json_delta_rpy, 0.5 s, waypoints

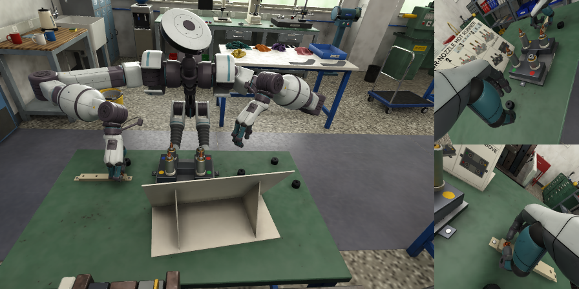R 680 -262 20, 0 0 -100, 100 0 0, 7, tips 24 39 133, 26 78 136, 9 54 93. L 589 237 144, 0 0 -100, -77 64 0, 44, tips 21 -25 153, 34 -90 155, 9 -90 154. Base. Camera 1422 32 717, -81 9 -58, 7 100 6

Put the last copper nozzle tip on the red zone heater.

{"right": {"position": {"x": 0.0, "y": -0.1, "z": 0.3}, "grip": 0.00, "thumb": {"thumb_x": 0.0, "thumb_y": 6.8, "thumb_z": 0.0}, "index": {"index_x": 0.8, "index_y": -9.0, "index_z": 0.1}, "middle": {"middle_x": 0.0, "middle_y": 0.0, "middle_z": 0.1}}, "left": {"thumb": {"thumb_x": 0.1, "thumb_y": 0.2, "thumb_z": 0.0}, "index": {"index_x": 0.0, "index_y": 0.1, "index_z": 0.0}, "middle": {"middle_x": 0.1, "middle_y": -0.2, "middle_z": -0.1}}, "base": {"forward": -0.1, "left": 0.1, "turn_left": 0.0}}
